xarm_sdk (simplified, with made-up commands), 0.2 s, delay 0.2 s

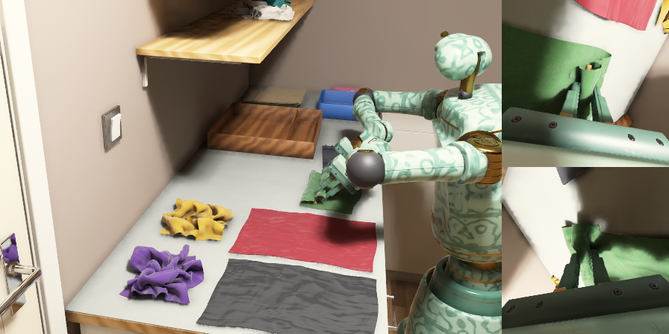R 498 -74 29, 69 9 -71, -72 6 -69, 20. L 507 74 26, 67 -5 -74, 74 -6 68, 21. Base. Camera 466 1579 740, 16 -91 -39, -98 -19 3
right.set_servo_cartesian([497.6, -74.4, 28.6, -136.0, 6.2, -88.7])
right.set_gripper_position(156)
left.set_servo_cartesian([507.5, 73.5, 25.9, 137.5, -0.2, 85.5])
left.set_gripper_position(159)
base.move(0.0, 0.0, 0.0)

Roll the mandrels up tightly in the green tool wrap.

right.set_servo_cartesian([506.1, -75.1, 31.1, -135.4, 6.6, -89.2])
right.set_gripper_position(101)
left.set_servo_cartesian([511.4, 74.3, 24.0, 138.0, -0.9, 84.7])
left.set_gripper_position(100)
base.move(-0.1, -0.1, 0.0)
